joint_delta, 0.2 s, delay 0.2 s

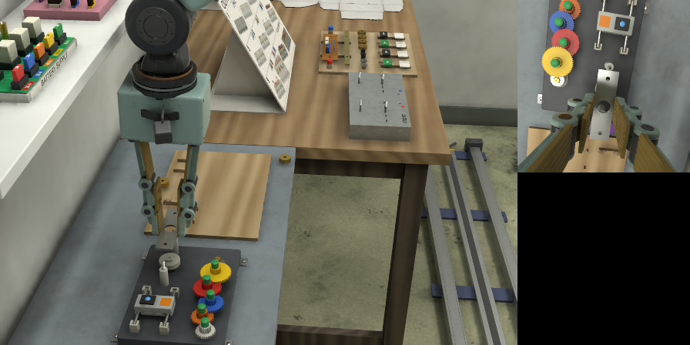R joints 1 33 107 -2 37 -90, 778 -17 107, 5 -3 -100, 100 2 5, 27. Torso joints 28. Base. Camera 542 870 759, 9 -84 -53, -99 -10 0

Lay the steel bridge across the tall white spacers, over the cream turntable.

R497507504523487495494 B500500500
